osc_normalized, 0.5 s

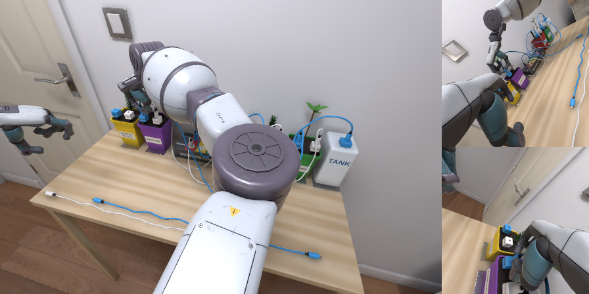R 931 154 184, 17 0 -99, 42 90 7, 0, tips 23 43 133, 27 70 137, 9 56 78. L 696 313 171, 24 0 -97, -79 59 -19, 35, tips 23 -19 140, 23 -96 141, 9 -54 93. Base. Camera 357 -289 578, 74 18 -65, 25 -97 2

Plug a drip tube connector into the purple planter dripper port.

[0.008, 0.000, -0.034, 0.000, 0.000, 0.000, 1.00, 0.005, 0.023, -0.019, 0.008, -0.021, -0.022, 0.000, 0.000, 0.000, 0.000, 0.000, 0.000, 0.000, 0.000, 0.000, 0.41, 0.000, 0.000, 0.000, 0.000, 0.000, 0.000, 0.000, 0.000, 0.000, 0.000, 0.000, 0.000]
